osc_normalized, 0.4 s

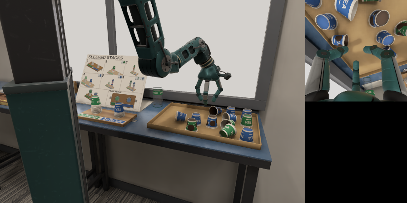R 482 185 90, -1 0 -100, -98 21 1, 45, tips 0 -32 152, 27 15 152, -27 15 152. Base. Camera -27 -532 356, 31 90 -31, 94 -33 -1

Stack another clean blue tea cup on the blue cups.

[0.495, -0.216, -0.063, -0.004, 0.003, -0.243, 0.38, 0.000, 0.000, 0.000, 0.000, 0.000, 0.000, 0.000, 0.000, 0.000, 0.000, 0.000, 0.000]
